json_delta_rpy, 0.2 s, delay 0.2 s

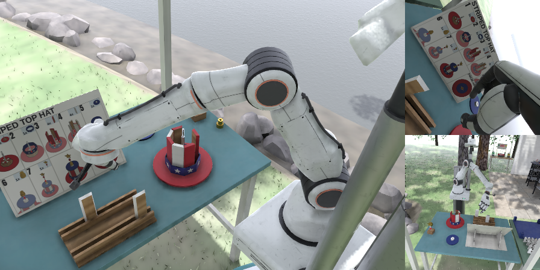R 587 342 1024, 9 -44 -89, 99 14 3, 24, tips 21 35 176, 22 98 178, 9 62 106, -14 57 94, -30 56 85. Base. Camera -168 661 1857, 53 -51 -68, -66 -75 4

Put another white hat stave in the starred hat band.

{"arm": {"position": {"x": -6.6, "y": 36.4, "z": -15.9}, "rotation": {"roll": -0.2, "pitch": 0.7, "yaw": -4.8}}}
